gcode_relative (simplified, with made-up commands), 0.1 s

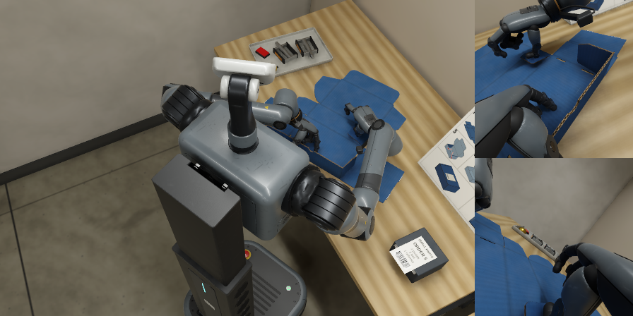R 623 -13 841, 26 46 -85, 43 73 53, 30, tips 17 15 108, 27 78 109, 6 44 75, -13 40 67. L 417 54 832, -41 -16 -90, -86 40 32, 74, tips 16 21 117, 28 -97 125, 6 -44 75, -13 -40 66. Base. Camera -396 -409 2219, 39 38 -84, 64 -76 -5

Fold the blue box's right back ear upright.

T1 G91 G1 X-2.2 Y-10.4 Z16.4 A-1.9 B1.1 C2.9 S29.7
T2 G91 G1 X0.0 Y0.0 Z0.0 A0.0 B0.0 C0.0 S59.4
